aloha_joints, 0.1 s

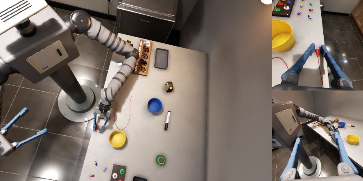R joints 20 42 19 122 -90 119 -77, 340 -225 282, -9 96 -25, 99 11 3, 124. L joints 52 35 -68 115 -146 61 -2, 520 -45 19, 38 -67 -64, -87 -49 0, 21. Camera 655 -17 1054, -16 30 -94, 66 74 12
[0.899, 0.603, -1.186, 2.010, -2.553, 1.060, -0.041, 0.17, 0.356, 0.725, 0.332, 2.132, -1.567, 2.085, -1.343, 1.00]

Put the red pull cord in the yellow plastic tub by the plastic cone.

[0.897, 0.602, -1.186, 2.007, -2.554, 1.058, -0.042, 0.08, 0.356, 0.725, 0.331, 2.132, -1.567, 2.085, -1.343, 1.00]
